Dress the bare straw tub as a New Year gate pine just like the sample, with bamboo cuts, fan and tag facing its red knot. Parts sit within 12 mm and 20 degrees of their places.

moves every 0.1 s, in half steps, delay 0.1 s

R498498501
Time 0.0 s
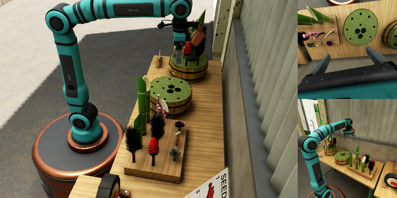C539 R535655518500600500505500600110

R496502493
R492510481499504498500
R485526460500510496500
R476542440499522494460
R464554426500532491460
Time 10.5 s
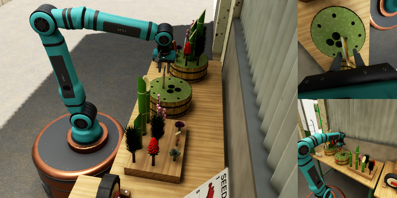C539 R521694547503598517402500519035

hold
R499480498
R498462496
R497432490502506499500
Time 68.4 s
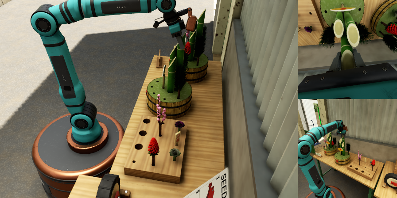C539 R542654542538593499501500600035

hold
hold
R497498499500500500517
hold
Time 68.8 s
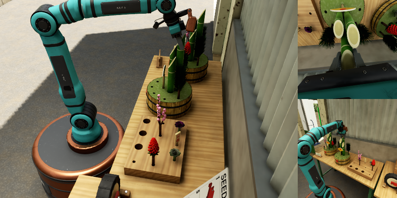C539 R542654542538593499501500600049

hold
hold
hold
hold
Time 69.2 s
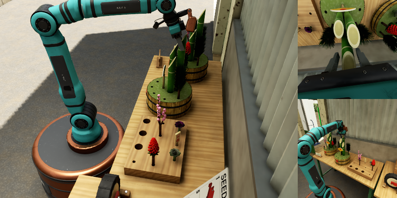C539 R542655542538593499501500600052

hold
R494482501
R489462501
R480436502
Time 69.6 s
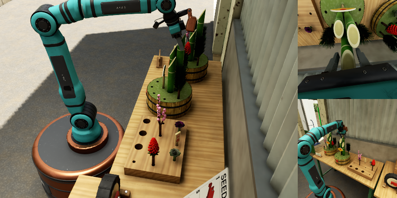C539 R542653542538593499501500600052

R470420500500502500500
R447416495501516502500
R427424487500534504500
R411442475501552506500
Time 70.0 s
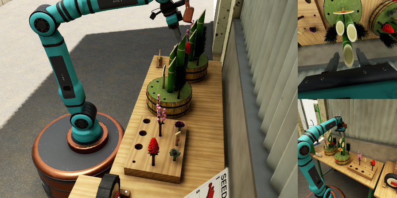C539 R535640541537593497508500600052

R407460464502564508500
R414476451503570510500
R424488444503574510496
R436498437503574510500
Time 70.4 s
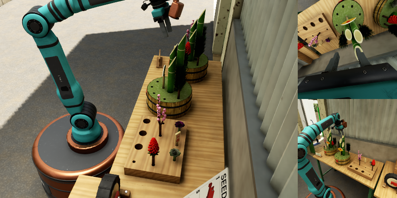C539 R521635535529595486544499590051

R446504434505574509493
R453508435507574508500
R459510433507574508497
R466514434506574506500
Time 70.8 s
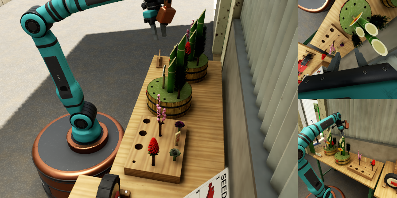C539 R513636524518596480576499565041

R472516436506574506497
R476516436507574505500
R480518438509574504500
R483518439508574502500
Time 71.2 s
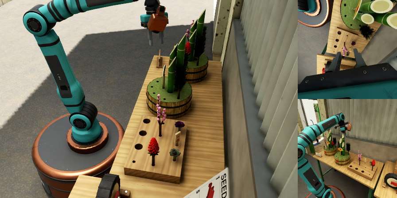C539 R509639514507598479596500528038

R485520440508574502500
R488522440507574501500
R491522441509574500497
R492524443508572498500
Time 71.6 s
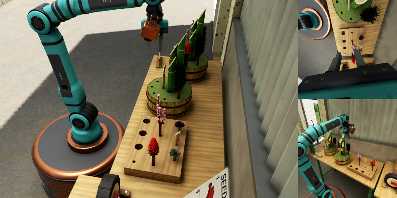C539 R507643504498599483599500487035

R494524444510572497500
R498528442509572495500
R501528443509574495500
R502532442506574494500
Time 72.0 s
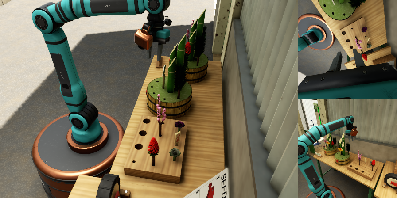C539 R507647495495599490586499448035

R504534441506574494500
R506540440505572493500
R509544441505572493500
R511550441504572491500
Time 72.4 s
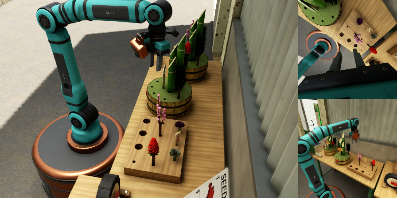C539 R508654485496600496558499418035

R514556442504572491500
R516566446502568492500
R515572456502562492500
R509566470501548493500
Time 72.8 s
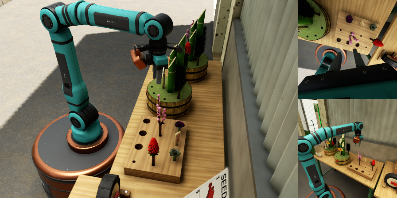C539 R511664476499600499522499402035

R505552484500534496500
R502532495500518496500
R500514500499508498500
hold
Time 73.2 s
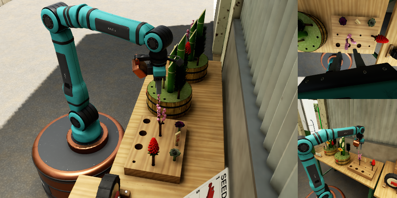C539 R512671474501600499507499400035

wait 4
R499498503
hold
hold
R497510504
R497524504
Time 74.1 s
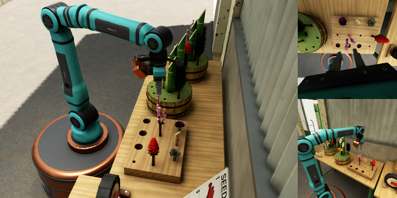C539 R512671474501600499507499400035

R497544504
R499558503500500500496
R498560501
R498556501500500500496
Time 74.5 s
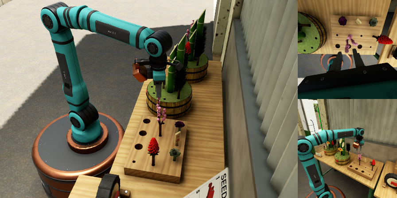C539 R512679474501600499507499400031

R498542501
R496530502500500500496
R498516501
R498506501500500500497
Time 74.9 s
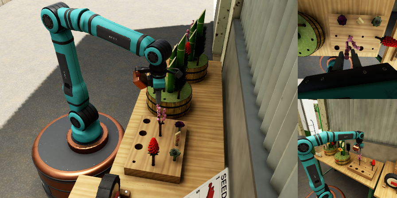C539 R512686474501600499507499400023

hold
R498498501500500500496
hold
R496498502500500500496
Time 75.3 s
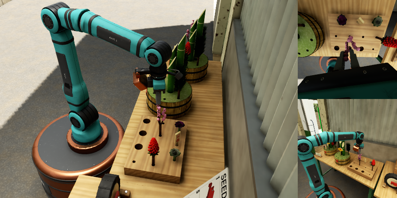C539 R512687474501600499507499400016

hold
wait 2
R499488503
R499476503
R499458503
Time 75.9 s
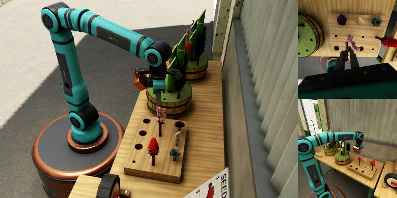C539 R512686474501600499507499400016

R496446502
R498434501
R497426504502498499500
R496418514502488499500
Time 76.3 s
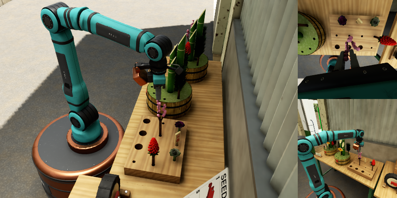C539 R512678474501600499507499400016

R493410529500474500500
R488408550500456500500
R485408568500442500500
R482418580500432500500
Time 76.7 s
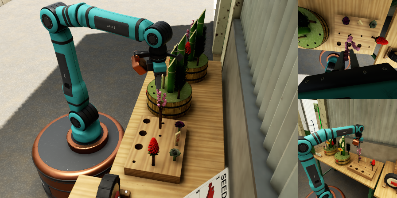C539 R511664479501600499522499403015

R482428585500428500500
R481438583500428500500
R482446580501428502500
R484452579501428502500
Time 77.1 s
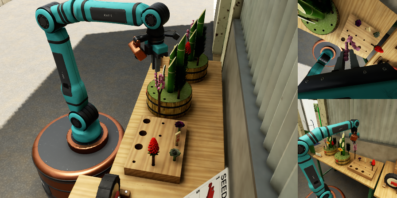C539 R509652492501600499558499419015

R486456578501428502500
R485458577500428500500
R487462576500428500500
R488466575500428500500
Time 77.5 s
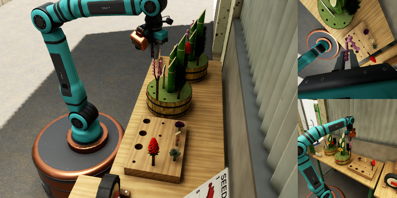C539 R506645504500600500586500448015

R491468575500430500500
R493470575502430499500
R493472575502430499500
R497474574502428499500
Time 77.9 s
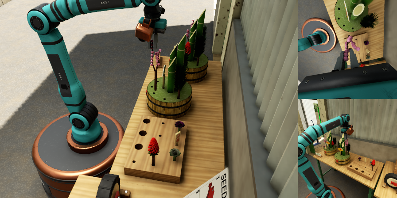C539 R505641516500600500599500486015

R497478574501428502500
R501480577501428502500
R503484576500428500500
R508486578500428500500
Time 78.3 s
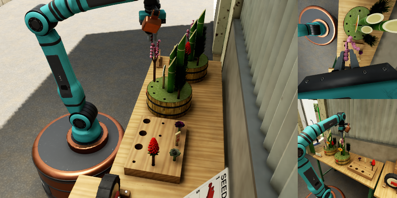C539 R505637529500600500596500526015

R511488578502428499500
R516492580502428499500
R521498580502428499500
R527504579500428500500
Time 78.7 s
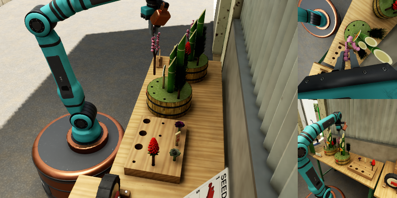C539 R508636541500600500578500563015

R535510577500430500500
R545518574500430500500
R554528571502428499500
R565538565502428499500
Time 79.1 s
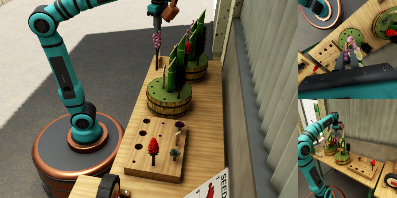C539 R514638554500600499547501588015

R573546558502430499500
R579554546502434499500
R578556535502442499500
R564548522502456499500
